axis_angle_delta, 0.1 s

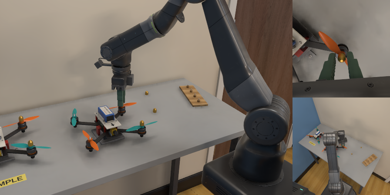R 540 215 77, 0 0 -100, 74 -68 0, 22. Camera -379 734 624, 74 -51 -45, -56 -83 3

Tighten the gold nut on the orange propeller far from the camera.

position: -0.1 0.0 0.0; rotation: 0.00 0.00 1.00 28.0
